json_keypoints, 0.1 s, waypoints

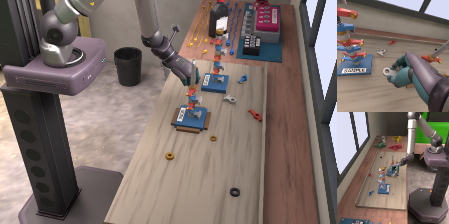R 451 219 110, 16 34 -93, 91 -42 0, 6, tips 15 32 124, 17 62 125, 7 45 63, -10 42 56, -22 42 51. Base. Camera 662 -987 864, -20 78 -59, 97 24 0
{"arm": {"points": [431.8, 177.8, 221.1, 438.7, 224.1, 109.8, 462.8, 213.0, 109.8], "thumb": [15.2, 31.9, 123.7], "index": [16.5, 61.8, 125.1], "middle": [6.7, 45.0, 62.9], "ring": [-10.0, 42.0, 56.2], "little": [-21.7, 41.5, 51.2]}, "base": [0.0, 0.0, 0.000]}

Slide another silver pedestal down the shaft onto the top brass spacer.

{"arm": {"points": [472.7, 188.3, 263.6, 469.3, 234.4, 152.4, 489.1, 231.4, 152.4], "thumb": [16.2, 46.4, 119.4], "index": [17.4, 47.3, 120.2], "middle": [6.7, 45.0, 62.8], "ring": [-9.5, 40.8, 57.4], "little": [-21.1, 40.7, 51.8]}, "base": [0.0, 0.1, 0.000]}
